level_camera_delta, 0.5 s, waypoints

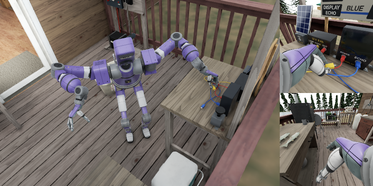R -496 1102 806, 31 82 -49, -84 0 -54, 96, tips 15 -12 123, 21 106 124, 4 106 125, -13 107 122. L 448 1181 1151, 6 81 -58, -99 0 -11, 4, tips 15 -33 124, 16 -61 125, 7 -44 63, -10 -42 56. Base. Camera 1256, -7 72 69, 100 10 0

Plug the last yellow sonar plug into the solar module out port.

R500500500t500500500i500500500r500500500 L588503585501461499496t503482494i503518493m500499500r500499500
